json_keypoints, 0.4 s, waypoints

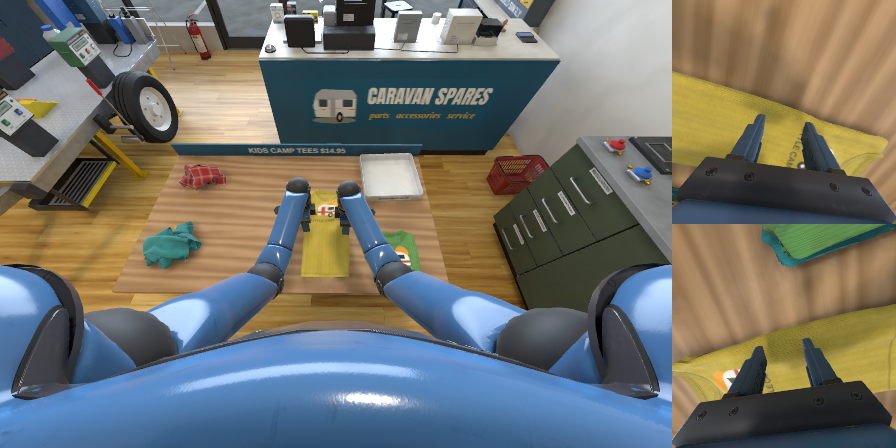R 553 -42 66, 0 0 -100, -100 8 0, 52. L 566 124 67, 0 0 -100, 99 12 0, 52. Base. Head 0 60. Camera 97 0 870, 50 0 -87, 0 -100 0
{"right": {"points": [552.8, -41.7, 186.3, 588.2, -44.8, 66.2, 516.9, -39.1, 66.3]}, "left": {"points": [566.1, 123.2, 186.6, 601.6, 127.9, 66.5, 530.3, 119.5, 66.6]}, "base": [0.0, 0.0, 0.000], "head": [-0.001, 1.047]}

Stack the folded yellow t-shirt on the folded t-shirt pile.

{"right": {"points": [564.2, -37.4, 177.0, 600.4, -38.1, 57.1, 528.9, -37.4, 56.9]}, "left": {"points": [567.3, 116.9, 177.2, 602.9, 116.6, 57.1, 531.1, 116.6, 57.3]}, "head": [0.001, 1.047]}
